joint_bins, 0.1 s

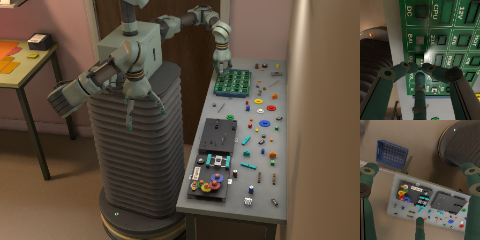R joints 169 77 -130 113 -136 165 52, 285 -444 321, 0 0 -100, 0 100 0, 142, tips 0 -82 147, 71 41 147, -71 41 147. L joints 65 75 -66 134 -133 113 62, 339 343 59, 3 -1 -100, 74 67 1, 7, tips 0 12 147, 11 -6 147, -10 -6 147. Torso joints 342. Base. Camera 905 -1489 1164, -33 74 -59, 92 38 -4

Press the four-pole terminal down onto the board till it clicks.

128 128 128 128 128 128 128 255 128 128 128 128 128 128 128 128 128 128 128 128 127 128 128 127 0 128 127 128 127 128 128 130 129 128 128 128 128 128
